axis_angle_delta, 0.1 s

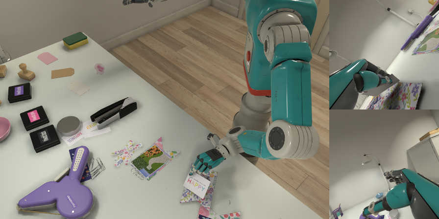R 421 -91 332, -5 100 -4, 95 6 32, 63, tips 10 -8 81, 14 69 82, 3 70 83, -8 70 80, -19 69 68. L 236 310 33, 54 43 -72, -57 -44 -69, 0, tips 9 -28 83, 10 -37 84, 4 -29 46, -7 -27 41, -14 -27 37. Camera 289 720 706, 4 -69 -72, -100 -6 0

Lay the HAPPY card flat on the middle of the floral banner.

right position: 0.0 0.0 0.0
left position: -0.4 -0.1 -0.7; rotation: -0.35 0.92 0.18 0.1; thumb: 0.1 -1.0 -0.3; index: 0.1 0.9 -0.3; middle: 0.0 0.0 -0.1; ring: 0.0 0.0 0.0; little: 0.0 0.0 0.0
